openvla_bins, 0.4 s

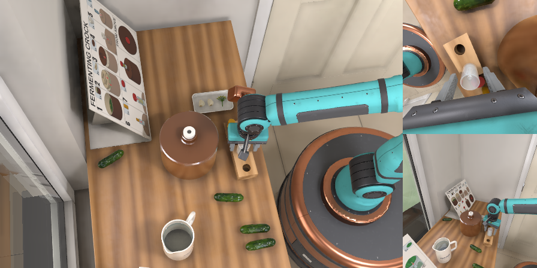R 128 39 1479, -4 42 91, -100 -1 -4, 60. Camera 2224, 4 -42 -91

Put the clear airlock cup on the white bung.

128 129 131 128 128 128 138
